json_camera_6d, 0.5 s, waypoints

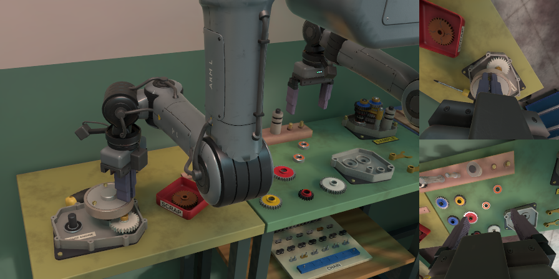R 264 -91 1249, -5 87 50, 91 -16 38, 94. L -176 113 973, -5 86 50, -43 43 -79, 8. Base. Camera 682, 5 -87 -50
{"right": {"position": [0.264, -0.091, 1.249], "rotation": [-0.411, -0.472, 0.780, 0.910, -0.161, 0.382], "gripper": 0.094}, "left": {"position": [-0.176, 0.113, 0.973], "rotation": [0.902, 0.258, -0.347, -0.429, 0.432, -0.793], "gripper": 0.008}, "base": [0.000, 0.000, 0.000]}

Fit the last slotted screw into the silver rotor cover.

{"right": {"position": [0.264, -0.091, 1.248], "rotation": [-0.411, -0.472, 0.780, 0.910, -0.161, 0.382], "gripper": 0.094}, "left": {"position": [-0.177, 0.115, 0.974], "rotation": [0.989, 0.116, -0.089, -0.135, 0.490, -0.861], "gripper": 0.005}, "base": [0.000, 0.000, 0.000]}
